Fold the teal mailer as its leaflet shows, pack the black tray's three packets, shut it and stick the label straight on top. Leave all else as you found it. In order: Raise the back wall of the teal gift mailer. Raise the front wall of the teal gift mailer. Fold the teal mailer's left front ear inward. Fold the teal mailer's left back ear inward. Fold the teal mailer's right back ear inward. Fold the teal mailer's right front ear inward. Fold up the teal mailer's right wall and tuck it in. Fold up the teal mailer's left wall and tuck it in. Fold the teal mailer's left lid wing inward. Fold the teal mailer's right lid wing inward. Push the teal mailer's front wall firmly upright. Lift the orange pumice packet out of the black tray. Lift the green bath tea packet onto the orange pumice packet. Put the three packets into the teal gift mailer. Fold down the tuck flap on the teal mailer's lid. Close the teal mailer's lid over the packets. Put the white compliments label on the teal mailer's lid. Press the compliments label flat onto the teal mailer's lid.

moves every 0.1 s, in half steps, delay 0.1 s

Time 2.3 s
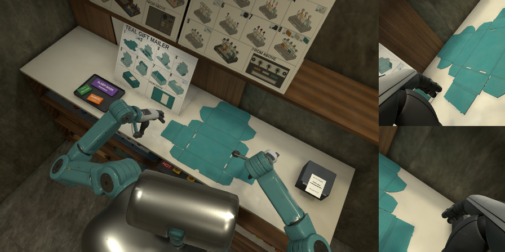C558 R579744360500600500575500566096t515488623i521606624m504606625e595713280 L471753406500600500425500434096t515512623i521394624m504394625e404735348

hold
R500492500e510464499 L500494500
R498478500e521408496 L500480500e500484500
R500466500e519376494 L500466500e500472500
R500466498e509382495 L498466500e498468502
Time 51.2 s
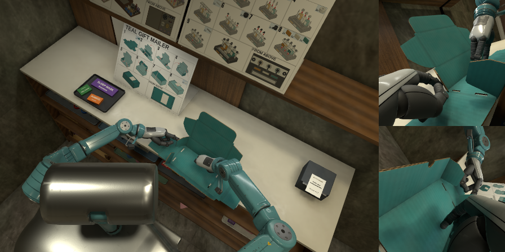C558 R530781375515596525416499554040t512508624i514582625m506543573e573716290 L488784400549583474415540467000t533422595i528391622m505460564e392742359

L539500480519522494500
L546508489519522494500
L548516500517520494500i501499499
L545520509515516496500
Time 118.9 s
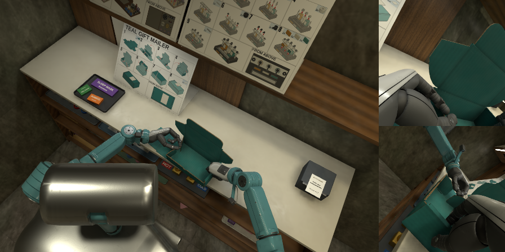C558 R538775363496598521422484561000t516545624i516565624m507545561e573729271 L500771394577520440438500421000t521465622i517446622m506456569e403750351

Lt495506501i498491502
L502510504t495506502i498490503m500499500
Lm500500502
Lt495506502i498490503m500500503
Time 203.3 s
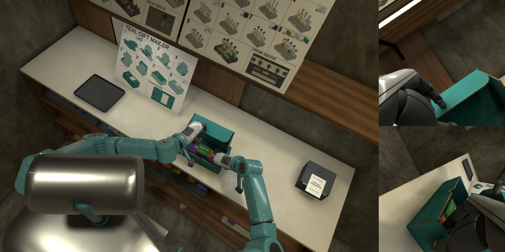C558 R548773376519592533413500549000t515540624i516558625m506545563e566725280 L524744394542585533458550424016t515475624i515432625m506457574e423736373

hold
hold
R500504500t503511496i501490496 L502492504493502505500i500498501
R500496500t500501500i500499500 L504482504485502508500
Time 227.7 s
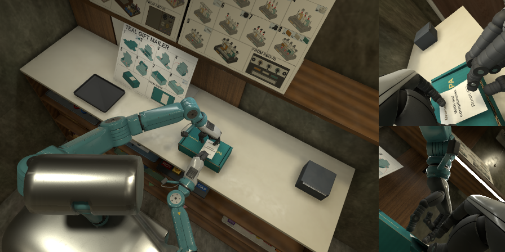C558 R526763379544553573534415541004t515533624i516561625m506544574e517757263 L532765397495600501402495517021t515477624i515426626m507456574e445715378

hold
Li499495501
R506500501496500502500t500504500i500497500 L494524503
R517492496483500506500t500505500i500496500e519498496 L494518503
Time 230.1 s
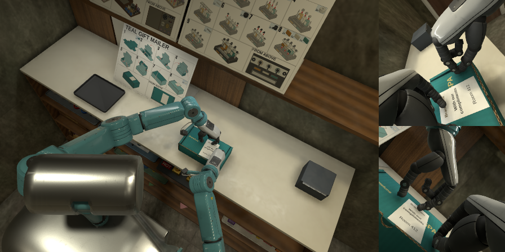C558 R541766377522590536549457576000t514544623i516554626m506544566e534752272 L531765397493600502402493521019t515477624i515430625m507456574e446714378

Ri502491497 L498524502
R504520504t502504497 L499524506
Rt501503498m500500499 L501524508i500495501
Ri501491497 L501524512i500494502
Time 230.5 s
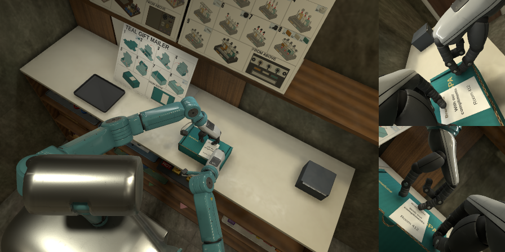C558 R541766377522590537549457576000t514546621i518554626m506545563e533752271 L532765397494600502402494521018t515477624i516432624m507456574e447714378

Li499492502
Li498491502
Rt501502499i500492497 Li497489502
Li497488502
Ri500493497 Li497487502
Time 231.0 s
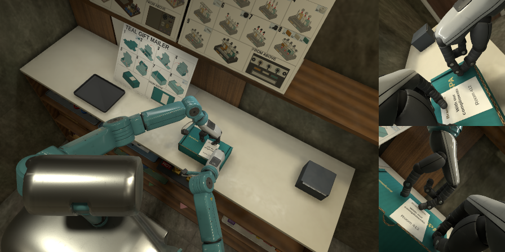C558 R541767377522590537549457576000t514545620i519554626m506545563e533752271 L533765398494600501403494522018t515477624i517434624m506456574e448713377

Rt501502499 L497524512i496486502
R502516502t501501499 L500524514
R502516498 L502524516i496485502
R500516498i501494498 L502524516i496485502
R498516496t501501500i501492498 L500524516i496484502e512488497
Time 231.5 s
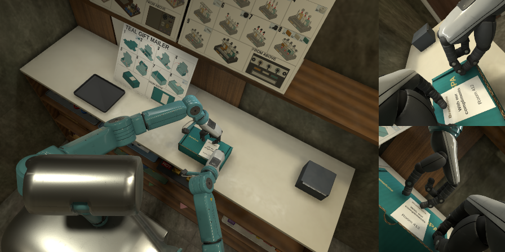C558 R541767377522590537549457576000t514546619i519554626m506545563e533752271 L533765399494600501403494522018t515477624i516433625m506456574e450712377

Rt501502500i501491497 Li496484502e508490499
Rt501503501i500489497 Li496483501
Ri500488496 Li496484501
Rt501503501i499488496 Li496485501
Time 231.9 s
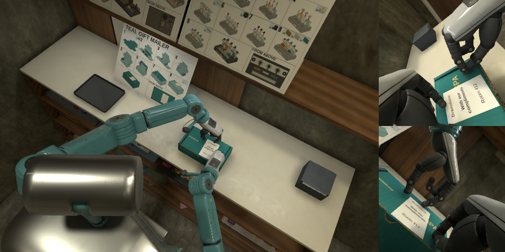C558 R541767376523590537549457576000t515548620i519555627m506545563e533752270 L534765400494600501403494522020t515477624i515429626m506456574e451710377

hold
R502504502t501496502i499492497m500500502 L494516503
R504488502t501479504i498509500m500499506 L492502499
R504476500t502469504i497529500m500498508 L491494495i498490500
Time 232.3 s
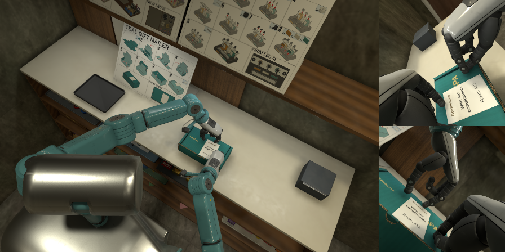C558 R541767376522590536549457576000t514547621i518555626m506545563e533752270 L533764400494600501403494522022t515477624i514425627m507456574e450710378

R505470495t502467503i498525500m500500506 L493488487i499496499
R508472487t501468500i499522499m500500502 L490488479i501507499
R515480480t500478499i500508498m500500505e522494486 L487492472i502511499
R526480469498498500500t499490499m500500504 L487500474i502510499
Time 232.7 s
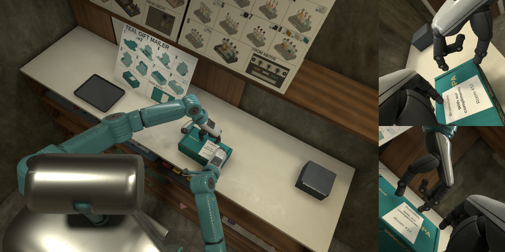C558 R542761375522591536549458576037t516511625i516582626m506544570e534752271 L531762397492600502403492521024t515478624i513420626m507456574e446712380

R537476460498494500500t499501500 L490504479
R552472454498482502500t500505500 L494510485i501503500
R564472453496472502500 L497518492
R570470454494466501500 L498524496
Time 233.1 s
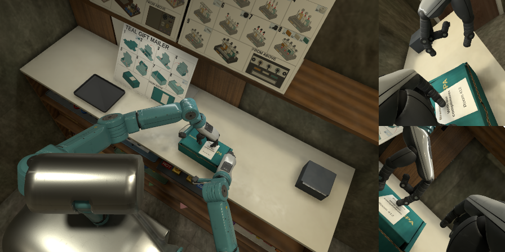C558 R551756366519591536542459581041t515508624i516584625m506544574e544748263 L529763393492600502403492521021t515478624i515428625m507456574e442715381

R570470456492462503500 L498522498i500502500
R567470458492462503500 L498514498i500501500
R565472459494466503500
R545478473496476504500 L496506498
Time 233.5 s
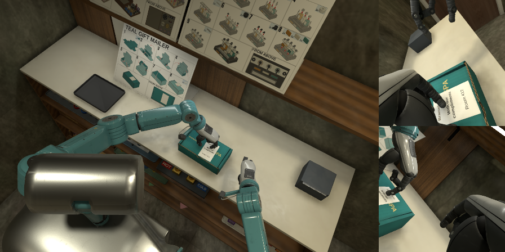C558 R565750357509593535519464591040t516509624i516584625m506544574e563733249 L530765393493600502402493521020t515477624i515430625m507456574e442716380

R522490488 L496498498i501500500
L496490498
R500500500 L496482496
L493484489
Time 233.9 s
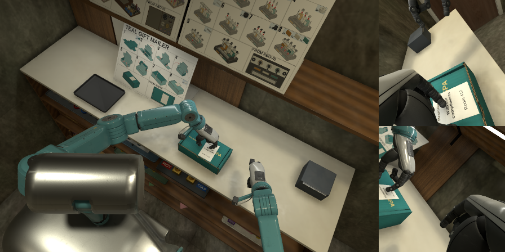C558 R569747354505594534513466593040t516509624i516584625m506544574e569724244 L529764392492600502403492521020t515477624i516430625m507456574e441716380

R500500500500498500500 L490492483i499499500
R500502500 L486500478
L485502474
R502500498 L488506478
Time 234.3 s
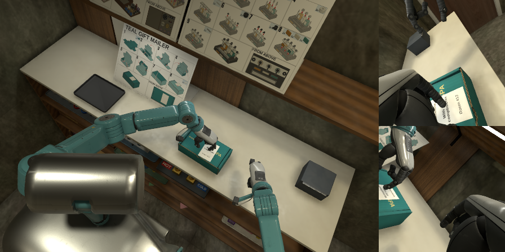C558 R569747354504594534512465593040t516509624i516584625m506544574e570723244 L527762388492600502403492521020t515477624i515429625m507456574e438717381

L493512487
L496518496
L498522498
L498518498
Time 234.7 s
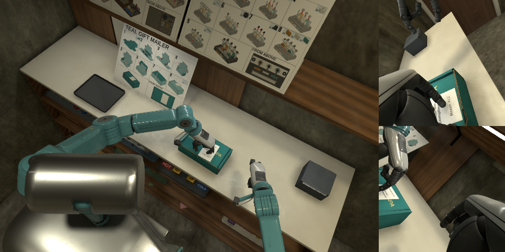C558 R569747354504594534512466593040t516509624i516584625m506544574e570723244 L525765386492600502403492521020t515477624i515429625m507456574e436719381

R502500498500498500500 L500510498
L498510500
L498510500i501499501
hold
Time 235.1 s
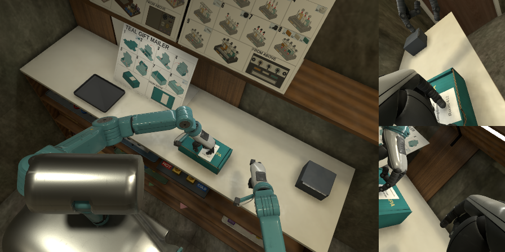C558 R570747354504594534511466593040t516509624i516584625m506544574e570723243 L526765386493600502402493521019t515477624i515430625m507456574e436720381

Li501498501
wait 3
R498500500 Li500497500
R498500498
R498500498 Li500497501
Li500497501
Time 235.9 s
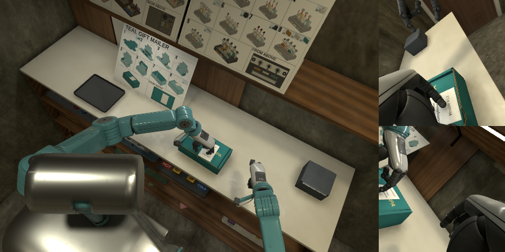C558 R569747353504594534511466593040t516509624i516584625m506544574e570723243 L526765386493600502402493521019t515477624i515430625m507456574e436720381

Li500496501
Li500496501
L498502498t500504500i500491501
L496478500t500510500i500484500
L492454503500498502500t500513500i501479499
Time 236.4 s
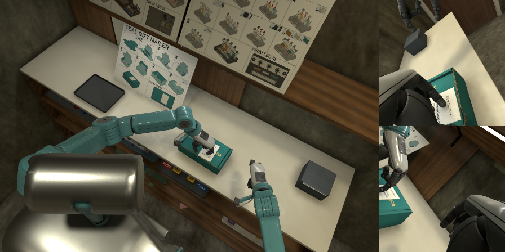C558 R569747353504594534511466593040t516509624i516584625m506544574e570723243 L525765386492600502403492521023t515479624i515426626m507456574e436720381

L478446516500496500500i500490499
L458458527500494498500i500499500e457484527
L435470543498488496500i499504500
L417476555498486496500
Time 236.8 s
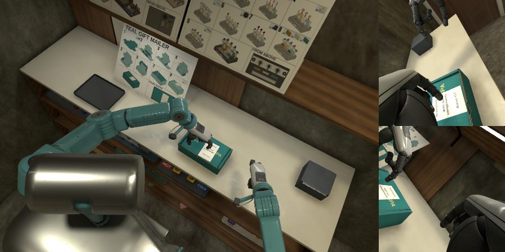C558 R569747353504594534511465593040t516509624i516584625m506544574e570723243 L519755390493600502402493517041t515490624i515413625m506456574e431717385

L409480558498484496500i500502500
L408480560500484496500
L409482558498484496500
L411480558498484496500
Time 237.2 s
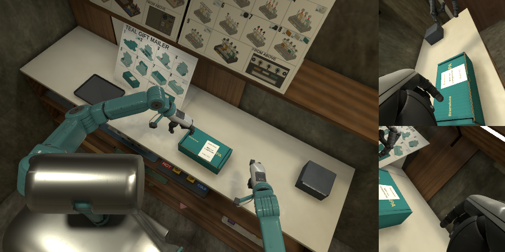C558 R569747353504594534511465593040t516509624i516584625m506544574e570723243 L500751402497600501400497506040t515491624i515416625m506456574e412717390

L411480558498484496500
L421484551500486496500
L454490531
L485498510
